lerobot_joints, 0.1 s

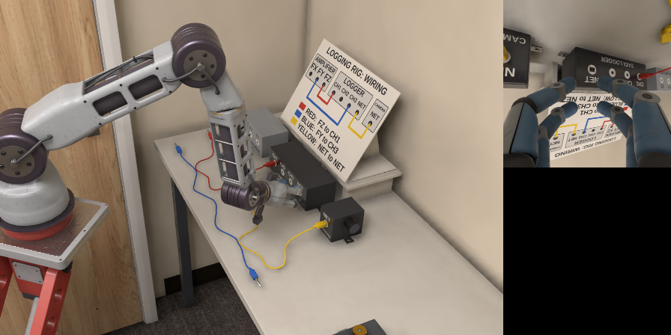R joints 62 61 112 -46 -54 -85, 603 -490 106, 81 -28 -51, 32 95 -2, 25, tips 19 -21 146, 18 21 147, -18 21 146, -18 -21 147. Torso joints 569. Base. Camera -672 -779 1098, 78 24 -57, 30 -96 0
{"j1.pos": 61.9, "j2.pos": 60.6, "j3.pos": 112.2, "j4.pos": -46.3, "j5.pos": -54.0, "j6.pos": -85.1, "grip.pos": 20, "thumb_x.pos": 18.6, "thumb_y.pos": -20.7, "thumb_z.pos": 146.0, "index_x.pos": 18.4, "index_y.pos": 20.6, "index_z.pos": 146.6, "middle_x.pos": -18.4, "middle_y.pos": 20.8, "middle_z.pos": 146.4, "ring_x.pos": -18.4, "ring_y.pos": -20.9, "ring_z.pos": 146.5, "t1.pos": 568.7, "forward.pos": 0.0, "left.pos": 0.0, "turn_left.pos": 0.0}

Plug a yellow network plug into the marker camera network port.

{"j1.pos": 58.5, "j2.pos": 58.4, "j3.pos": 111.9, "j4.pos": -57.1, "j5.pos": -47.5, "j6.pos": -80.8, "grip.pos": 20, "thumb_x.pos": 18.6, "thumb_y.pos": -20.9, "thumb_z.pos": 145.8, "index_x.pos": 18.4, "index_y.pos": 20.2, "index_z.pos": 146.2, "middle_x.pos": -18.4, "middle_y.pos": 20.9, "middle_z.pos": 146.4, "ring_x.pos": -18.4, "ring_y.pos": -20.6, "ring_z.pos": 146.4, "t1.pos": 568.7, "forward.pos": 0.0, "left.pos": 0.0, "turn_left.pos": 0.0}
